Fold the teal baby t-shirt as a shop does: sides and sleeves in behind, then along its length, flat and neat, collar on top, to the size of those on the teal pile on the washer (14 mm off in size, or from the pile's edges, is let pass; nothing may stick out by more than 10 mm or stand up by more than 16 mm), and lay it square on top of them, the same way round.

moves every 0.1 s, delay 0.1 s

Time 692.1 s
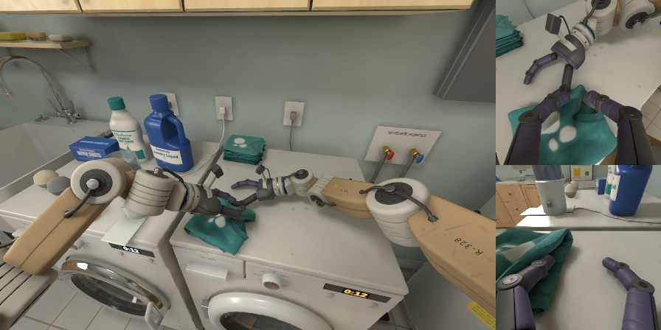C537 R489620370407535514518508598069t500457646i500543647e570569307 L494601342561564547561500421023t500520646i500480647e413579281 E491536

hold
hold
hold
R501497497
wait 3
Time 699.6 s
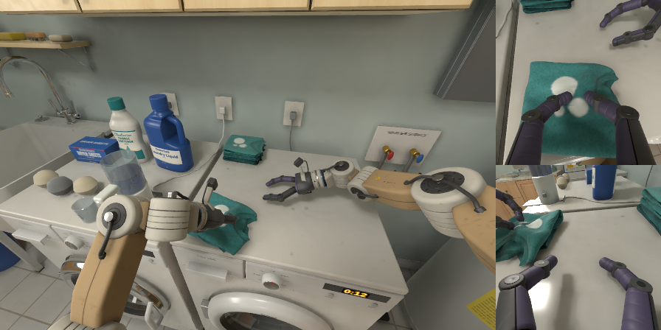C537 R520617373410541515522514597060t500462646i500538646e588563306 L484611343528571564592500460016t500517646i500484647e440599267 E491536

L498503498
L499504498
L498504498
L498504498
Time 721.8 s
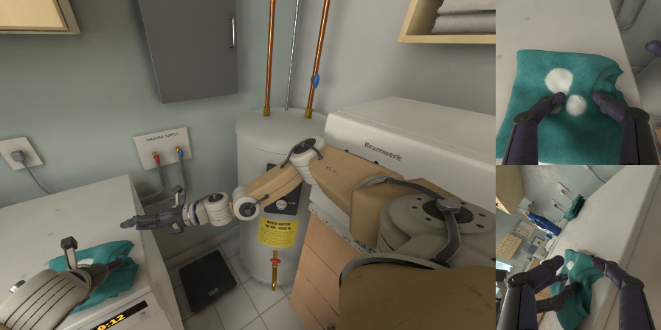C533 R418608335403522488511581557039t500471646i500527647e532562352 L404621311460572557582500557037t500527646i500474647e421597213 E448532

hold
hold
hold
hold
hold
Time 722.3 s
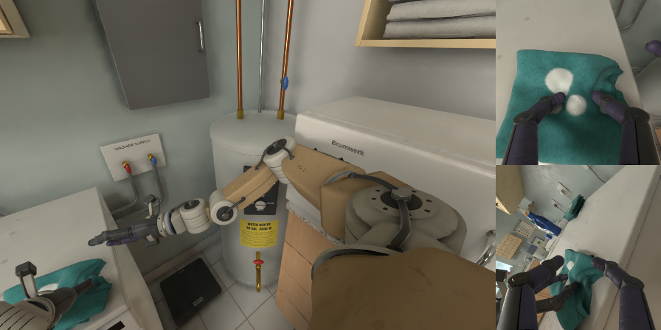C533 R413608331404522484508581558039t500471646i500527647e526562353 L400621306457572555579500561037t500527646i500474647e422597209 E446531

B500500499
R498498499500499500500 L499499498500499500500 B499502497
R496498499 L498499498i500499500 B498504493
R495498498500498500500 L497498498500498500500 B498507489
R494498499500497500500 L496498498500497500500 B498510486
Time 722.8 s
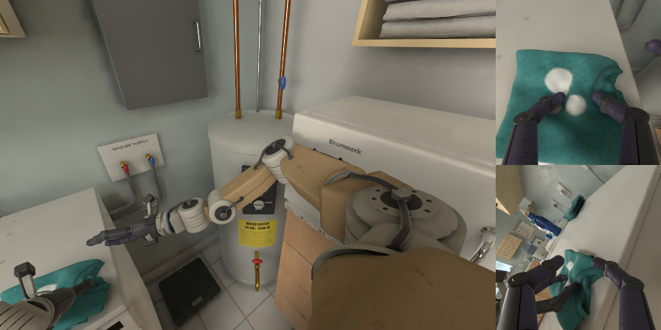C533 R411608331404522482508581557039t500471646i500527647e525562354 L400621306456572554578500562037t500527646i500473647e422597209 E446531

R492498500501496500500 L495499498501496500500 B497513484
R491498499501496500500 L495499498501496500500 B496514482
R491498499500496500500 L495498498500496500500 B496514480
R491498500500496500500 L495498498500496500500 B496515479
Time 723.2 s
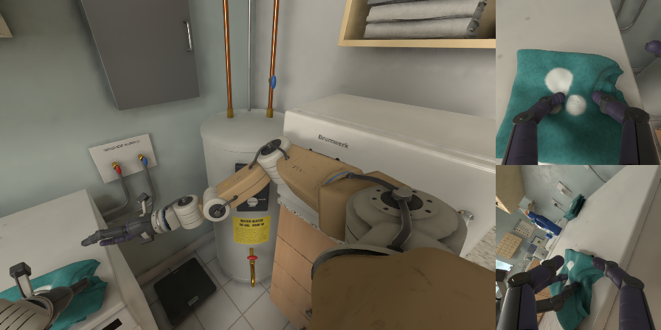C533 R408608331405522477505581558039t500471646i500527647e522562353 L398621305454572552575500567037t500527646i500473647e421596209 E446531

R491499500500496500500 L495499498500496500500 B496515480
R492499499500497500500 L494499497500497500500 B496514481
R493499498500497500500 L495499498500497500500i500501499 B497512483
R494498499 L497499498500497500500 B498510486
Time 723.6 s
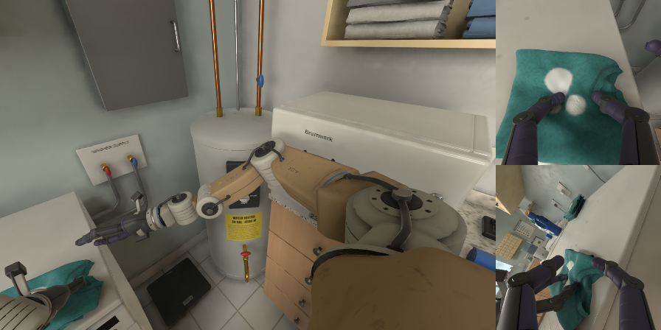C533 R405608332406521472501581558039t500471646i500527647e518563352 L395621305451572550571500570038t500527646i500473647e420595210 E446531

R496498500500498500500 L498499499 B498508490
R498498498 B499505494
L500498498t500497499i500505499
R500499499 Lt500493498i500510498
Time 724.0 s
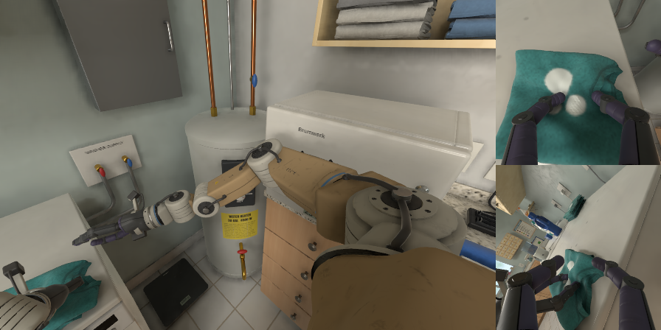C533 R403608331407521470500581558039t500471646i500527647e517563351 L394621305450572548570500572036t500527645i500474646e420594211 E446531

Lt500491498i500513497
Li500509498
Lt500497500i500504500
Lt500499501i500500501
